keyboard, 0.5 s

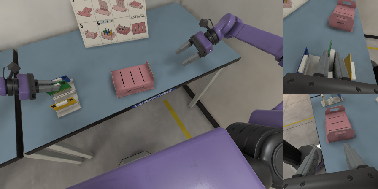R 183 456 458, -78 57 -24, -29 0 96, 64. L -380 501 329, 72 57 40, 45 6 -89, 16. Base. Head -20 60. Camera 615, 0 87 50, 100 0 0

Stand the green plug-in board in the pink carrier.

L> d45 r41 w12 k1 q10 x16
